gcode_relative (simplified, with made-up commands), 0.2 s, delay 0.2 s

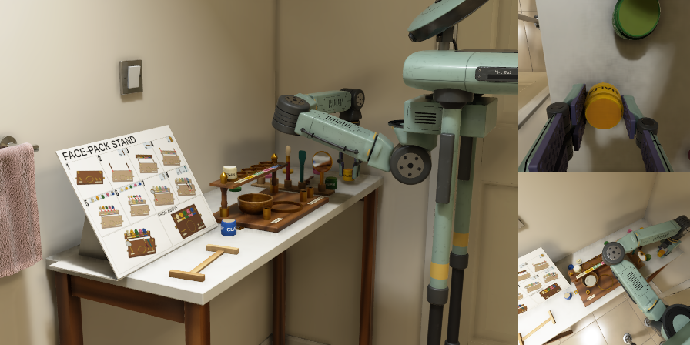R 512 -313 843, 0 0 -100, 100 -2 0, 38. Base. Camera -208 1742 1324, 45 -87 -22, -89 -46 0

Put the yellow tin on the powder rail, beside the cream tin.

G91 G1 X19.5 Y24.2 Z35.3 A0.0 B0.0 C0.0 S30.0
